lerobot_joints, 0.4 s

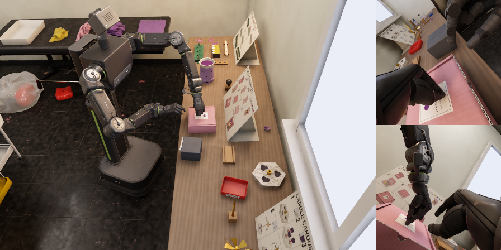R joints 53 34 -99 110 -49 -64 112, 514 1 128, 73 34 -59, 57 15 80, 9, tips 13 24 105, 12 55 106, 5 36 62, -8 34 55, -18 33 50. L joints 97 21 -136 78 -50 14 154, 586 62 74, 0 0 -100, -56 83 0, 0, tips 7 -41 102, 15 -38 104, 5 -37 61, -8 -34 55, -18 -33 49. Torso joints 744. Base. Camera 1106 -1176 1316, -31 64 -70, 92 39 -4
{"right_j1.pos": 52.8, "right_j2.pos": 33.9, "right_j3.pos": -99.0, "right_j4.pos": 110.2, "right_j5.pos": -49.0, "right_j6.pos": -64.3, "right_j7.pos": 111.5, "right_grip.pos": 12, "right_thumb_x.pos": 13.0, "right_thumb_y.pos": 23.6, "right_thumb_z.pos": 104.7, "right_index_x.pos": 12.5, "right_index_y.pos": 54.8, "right_index_z.pos": 105.6, "right_middle_x.pos": 5.4, "right_middle_y.pos": 36.4, "right_middle_z.pos": 62.4, "right_ring_x.pos": -8.4, "right_ring_y.pos": 33.8, "right_ring_z.pos": 55.1, "right_little_x.pos": -17.8, "right_little_y.pos": 32.7, "right_little_z.pos": 50.0, "left_j1.pos": 97.4, "left_j2.pos": 20.7, "left_j3.pos": -136.0, "left_j4.pos": 78.3, "left_j5.pos": -50.0, "left_j6.pos": 14.0, "left_j7.pos": 153.6, "left_grip.pos": 0, "left_thumb_x.pos": 6.7, "left_thumb_y.pos": -40.6, "left_thumb_z.pos": 102.4, "left_index_x.pos": 14.8, "left_index_y.pos": -38.4, "left_index_z.pos": 103.9, "left_middle_x.pos": 5.4, "left_middle_y.pos": -36.6, "left_middle_z.pos": 61.4, "left_ring_x.pos": -8.4, "left_ring_y.pos": -34.1, "left_ring_z.pos": 54.5, "left_little_x.pos": -18.0, "left_little_y.pos": -32.9, "left_little_z.pos": 49.2, "t1.pos": 744.4, "forward.pos": 0.0, "left.pos": 0.0, "turn_left.pos": 0.0}

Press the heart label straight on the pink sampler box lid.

{"right_j1.pos": 52.8, "right_j2.pos": 33.9, "right_j3.pos": -99.0, "right_j4.pos": 110.3, "right_j5.pos": -49.0, "right_j6.pos": -64.4, "right_j7.pos": 111.4, "right_grip.pos": 41, "right_thumb_x.pos": 12.9, "right_thumb_y.pos": 5.1, "right_thumb_z.pos": 104.8, "right_index_x.pos": 12.6, "right_index_y.pos": 72.9, "right_index_z.pos": 105.6, "right_middle_x.pos": 5.4, "right_middle_y.pos": 36.4, "right_middle_z.pos": 62.0, "right_ring_x.pos": -8.4, "right_ring_y.pos": 33.8, "right_ring_z.pos": 55.2, "right_little_x.pos": -17.6, "right_little_y.pos": 32.7, "right_little_z.pos": 50.0, "left_j1.pos": 102.9, "left_j2.pos": 22.6, "left_j3.pos": -137.9, "left_j4.pos": 83.4, "left_j5.pos": -49.6, "left_j6.pos": 14.4, "left_j7.pos": 155.3, "left_grip.pos": 22, "left_thumb_x.pos": 11.5, "left_thumb_y.pos": -13.5, "left_thumb_z.pos": 104.8, "left_index_x.pos": 12.8, "left_index_y.pos": -64.4, "left_index_z.pos": 107.0, "left_middle_x.pos": 5.4, "left_middle_y.pos": -36.6, "left_middle_z.pos": 62.2, "left_ring_x.pos": -8.5, "left_ring_y.pos": -34.1, "left_ring_z.pos": 55.5, "left_little_x.pos": -17.7, "left_little_y.pos": -32.9, "left_little_z.pos": 49.1, "t1.pos": 744.4, "forward.pos": 0.1, "left.pos": 0.1, "turn_left.pos": 0.0}
